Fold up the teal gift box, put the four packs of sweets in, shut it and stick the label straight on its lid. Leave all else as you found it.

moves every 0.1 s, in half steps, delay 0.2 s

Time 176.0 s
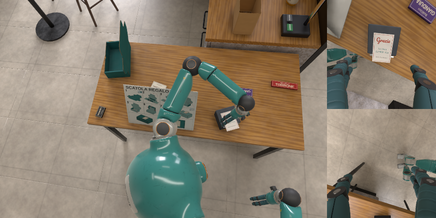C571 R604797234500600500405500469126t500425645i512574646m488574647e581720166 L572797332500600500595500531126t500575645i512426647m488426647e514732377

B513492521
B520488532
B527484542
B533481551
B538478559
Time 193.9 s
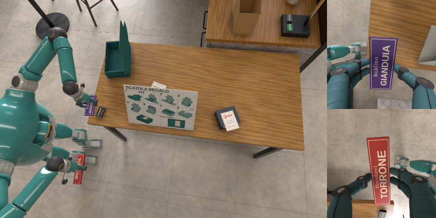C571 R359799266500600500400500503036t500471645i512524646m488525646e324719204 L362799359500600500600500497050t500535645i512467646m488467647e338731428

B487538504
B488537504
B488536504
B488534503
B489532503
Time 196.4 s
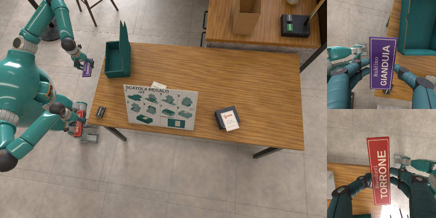C571 R351799330500600500400500499036t500471645i512524646m488525646e318719267 L350799423500600500600500501050t500535645i512467646m488467647e323731491

B511534501
B512535502
B512536502
Lt500487498i500511498m500513497 B512537502
B513538501
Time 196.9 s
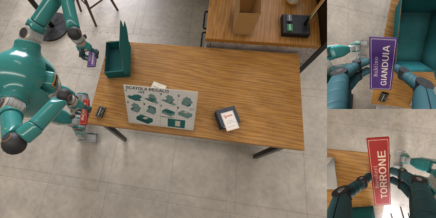C571 R357799348500600500400500499036t500471645i512524646m488525646e324719285 L356799441500600500600500501050t500535645i512467646m488467647e329731509

B513539501
B513539502
B513539502
B513539502
B513538502
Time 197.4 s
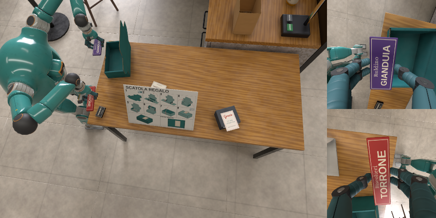C571 R365799372500600500400500498036t500471645i512524646m488525646e333719311 L363799465500600500600500502050t500535646i512468646m488468646e336731535

B512537502
B512536501
B511534501
B511532501
B510530501
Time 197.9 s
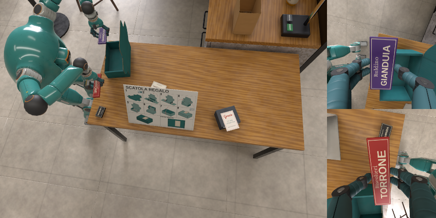C571 R371799391500600500400500497036t500471645i512524646m488525646e339719327 L368799484500600500600500503050t500535646i512468646m488468646e340731552

B509528501
B509526502
B508524501
B507520501
B506517501
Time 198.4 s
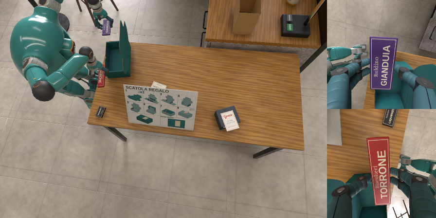C571 R376799408500600500400500497036t500471645i512524646m488525646e344719344 L373799500500600500600500503050t500535646i512468646m488468646e345731569

B505514501
B503511500
B502508500
B501505500
hold
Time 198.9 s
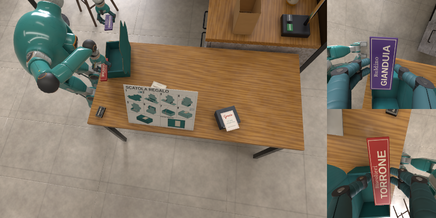C571 R379799418500600500400500497036t500471645i512524646m488525646e348719354 L376799510500600500600500503050t500535646i512468646m488468646e348731579

hold
R501500455 L502502473
R502500413 L506506446
R503500394 L509510422
R502500402 L511512407
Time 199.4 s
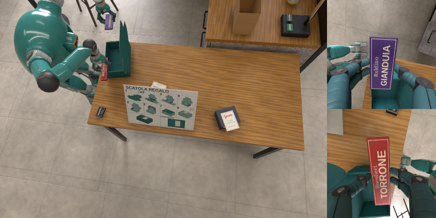C571 R379799415500600500400500496036t500471645i512524646m488525646e345720352 L376800509500600500600500503050t500535646i512468646m488468646e349730577

R502500441 L512514404e558498413
Re488502493 L512514404e550498410
L511514406e544504410
L512512404e537506411
L512514404e532510409
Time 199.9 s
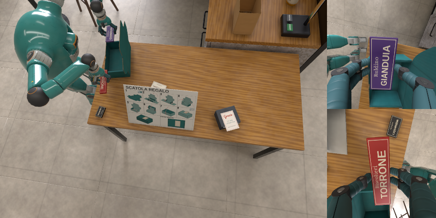C571 R380799395500600500400500497036t500471645i512524646m488525646e333727340 L380803482500600500600500503050t500536646i512468646m488468646e367731551

L512514404500498500500e524510411
L508512419
L507510438
L504502467
hold
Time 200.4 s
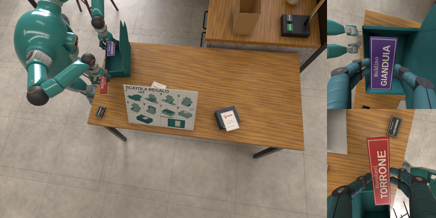C571 R380799396500600500400500497036t500471645i512524646m488525646e333726340 L383807458500600501600500504050t500536646i512468646m488468646e373734529

L500500500498500499500
hold
L502502501
L513516499
L525536497
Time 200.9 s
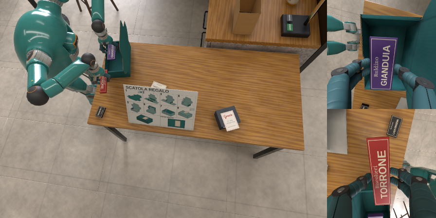C571 R380799396500600500400500497036t500471645i512524646m488525646e333726340 L384807456500600500600500504050t500536646i512468646m488468646e374734528

L523560496500498500500
L519574497
L509584499
L504582500
L500570500
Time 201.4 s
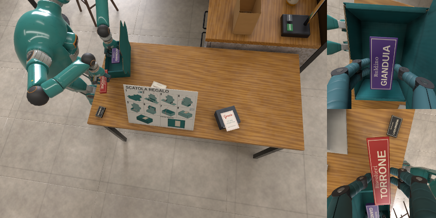C571 R380799396500600500400500497036t500471645i512524646m488525646e333726340 L388819455500600500600500505050t500536646i512468646m488468646e376742526

L500554500
L500538500
L498526499
L500512500
hold
